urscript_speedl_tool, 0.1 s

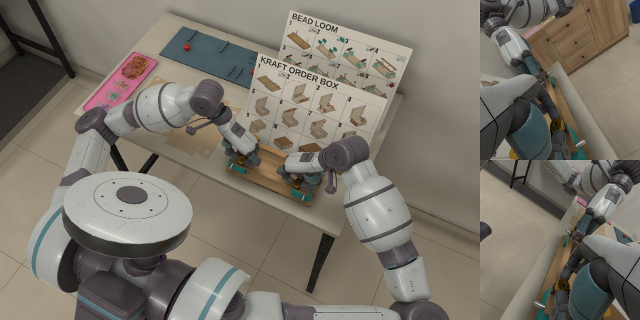R 122 1186 647, 0 100 -1, -87 1 48, 7, tips 24 39 132, 26 78 134, 9 53 88. L -48 1187 736, 0 100 0, -87 0 49, 7, tips 25 -39 132, 26 -79 134, 9 -54 84. Base. Camera 2068, -4 85 53, 100 5 0

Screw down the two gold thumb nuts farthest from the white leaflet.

speedl(in_tool([0.000, -0.004, -0.009, 0.00, 0.04, 1.58]), a=5) # right
rq_move(255) # right
set_thumb([-0.002, 0.014, -0.001]) # right
set_index([0.000, 0.000, 0.000]) # right
set_middle([0.000, 0.001, -0.011]) # right
speedl(in_tool([0.004, -0.010, 0.003, -0.05, -0.04, 1.61]), a=5) # left
rq_move(255) # left
set_thumb([-0.009, -0.017, 0.000]) # left
set_index([0.001, 0.018, 0.003]) # left
set_middle([0.000, 0.001, -0.014]) # left
set_base([0.000, 0.000, 0.00])
